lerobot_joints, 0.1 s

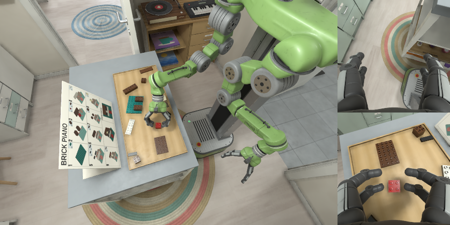R joints -22 -20 81 45 58 -95 72, 501 104 59, 21 60 -77, 94 -33 0, 44, tips 18 -30 130, 18 30 130, -18 30 130, -18 -30 131. L joints 99 -59 56 110 76 -123 57, 168 421 -10, 52 16 -84, 27 -96 -2, 126, tips 18 74 147, 18 -74 147, -18 -74 147, -18 74 147. Torso joints 646. Base. Camera 547 442 835, -15 -46 -88, -96 29 1
{"right_j1.pos": -21.6, "right_j2.pos": -20.0, "right_j3.pos": 81.1, "right_j4.pos": 44.9, "right_j5.pos": 58.3, "right_j6.pos": -95.4, "right_j7.pos": 71.7, "right_grip.pos": 35, "right_thumb_x.pos": 18.4, "right_thumb_y.pos": -30.2, "right_thumb_z.pos": 130.2, "right_index_x.pos": 18.4, "right_index_y.pos": 29.6, "right_index_z.pos": 130.3, "right_middle_x.pos": -18.4, "right_middle_y.pos": 29.5, "right_middle_z.pos": 130.2, "right_ring_x.pos": -18.4, "right_ring_y.pos": -29.8, "right_ring_z.pos": 130.5, "left_j1.pos": 99.4, "left_j2.pos": -59.2, "left_j3.pos": 56.0, "left_j4.pos": 109.6, "left_j5.pos": 75.6, "left_j6.pos": -123.5, "left_j7.pos": 56.6, "left_grip.pos": 100, "left_thumb_x.pos": 18.4, "left_thumb_y.pos": 74.0, "left_thumb_z.pos": 146.6, "left_index_x.pos": 18.4, "left_index_y.pos": -74.1, "left_index_z.pos": 146.5, "left_middle_x.pos": -18.4, "left_middle_y.pos": -74.1, "left_middle_z.pos": 146.5, "left_ring_x.pos": -18.4, "left_ring_y.pos": 74.1, "left_ring_z.pos": 146.5, "t1.pos": 646.4, "forward.pos": 0.0, "left.pos": 0.0, "turn_left.pos": 0.0}

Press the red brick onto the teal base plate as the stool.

{"right_j1.pos": -21.5, "right_j2.pos": -19.8, "right_j3.pos": 81.0, "right_j4.pos": 44.7, "right_j5.pos": 58.3, "right_j6.pos": -95.3, "right_j7.pos": 71.6, "right_grip.pos": 35, "right_thumb_x.pos": 18.4, "right_thumb_y.pos": -30.9, "right_thumb_z.pos": 130.4, "right_index_x.pos": 18.4, "right_index_y.pos": 30.0, "right_index_z.pos": 130.4, "right_middle_x.pos": -18.4, "right_middle_y.pos": 29.9, "right_middle_z.pos": 130.3, "right_ring_x.pos": -18.4, "right_ring_y.pos": -30.1, "right_ring_z.pos": 130.5, "left_j1.pos": 99.4, "left_j2.pos": -59.2, "left_j3.pos": 56.0, "left_j4.pos": 109.6, "left_j5.pos": 75.6, "left_j6.pos": -123.4, "left_j7.pos": 56.6, "left_grip.pos": 100, "left_thumb_x.pos": 18.4, "left_thumb_y.pos": 74.0, "left_thumb_z.pos": 146.6, "left_index_x.pos": 18.4, "left_index_y.pos": -74.1, "left_index_z.pos": 146.5, "left_middle_x.pos": -18.4, "left_middle_y.pos": -74.1, "left_middle_z.pos": 146.5, "left_ring_x.pos": -18.4, "left_ring_y.pos": 74.1, "left_ring_z.pos": 146.5, "t1.pos": 646.4, "forward.pos": 0.0, "left.pos": 0.0, "turn_left.pos": 0.0}
